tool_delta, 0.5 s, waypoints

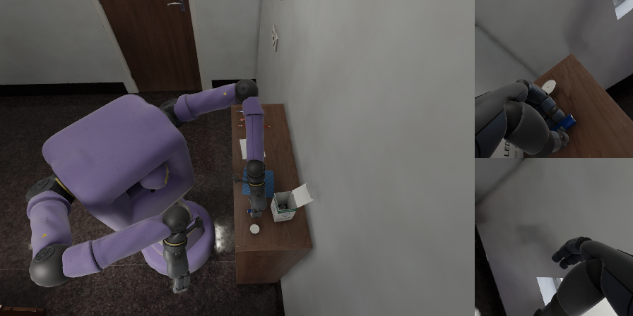R -187 793 123, -42 91 -7, 34 9 -93, 83, tips 17 -11 104, 26 92 107, 7 92 107. L 68 949 376, -2 100 0, -21 -1 98, 11, tips 17 -24 106, 26 -51 106, 7 -51 106. Camera 2015, 0 83 56, 100 0 0

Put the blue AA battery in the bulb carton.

R501500500t500499499i500500500m500500500 L503502480500500500489t501488497i500507497m500503499
